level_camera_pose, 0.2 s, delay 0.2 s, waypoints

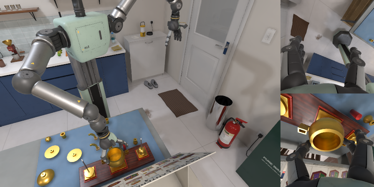R -168 765 419, 22 96 -14, 59 -2 81, 82, tips 0 -52 145, 23 79 145, 0 47 147, -23 78 145. L 230 388 1098, 0 100 0, -68 0 -73, 126, tips 0 76 145, 23 -74 147, 0 -74 147, -23 -74 147. Base. Camera 906, -2 63 78, 100 3 0
R458691355522596486559498581082t500500500i500500500m500500500r500500500 L558597525500600500432500427126t500500500i500500500m500500500r500500500 B500500500

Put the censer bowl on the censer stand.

R458692355522596485559500581067t500527497m500461492
